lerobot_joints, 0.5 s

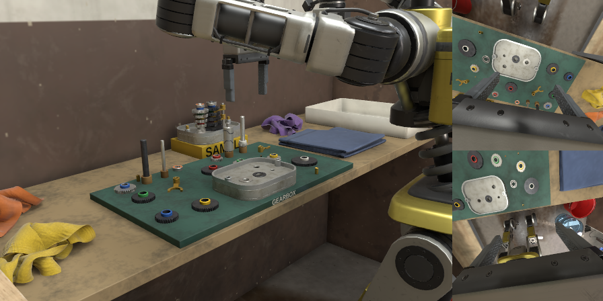R joints 121 46 -88 122 -59 98 -100, 310 -146 1138, 0 0 -100, 0 -100 0, 110. L joints 107 33 -91 107 -74 94 -105, 394 93 1070, 0 0 -100, 0 100 0, 110. Torso joints 428. Base. Camera -258 874 1228, 65 -70 -28, -74 -67 -3
{"right_j1.pos": 120.8, "right_j2.pos": 45.7, "right_j3.pos": -87.9, "right_j4.pos": 122.5, "right_j5.pos": -58.6, "right_j6.pos": 98.2, "right_j7.pos": -100.4, "right_grip.pos": 100, "left_j1.pos": 106.7, "left_j2.pos": 32.6, "left_j3.pos": -90.9, "left_j4.pos": 107.3, "left_j5.pos": -74.1, "left_j6.pos": 93.6, "left_j7.pos": -104.9, "left_grip.pos": 100, "t1.pos": 427.7, "forward.pos": 0.0, "left.pos": 0.0, "turn_left.pos": 0.0}

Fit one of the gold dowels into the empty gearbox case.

{"right_j1.pos": 120.9, "right_j2.pos": 45.6, "right_j3.pos": -87.9, "right_j4.pos": 122.5, "right_j5.pos": -58.5, "right_j6.pos": 98.2, "right_j7.pos": -100.3, "right_grip.pos": 100, "left_j1.pos": 106.7, "left_j2.pos": 32.8, "left_j3.pos": -90.8, "left_j4.pos": 107.5, "left_j5.pos": -74.1, "left_j6.pos": 93.5, "left_j7.pos": -104.8, "left_grip.pos": 100, "t1.pos": 427.7, "forward.pos": 48.3, "left.pos": -2.1, "turn_left.pos": -3.4}
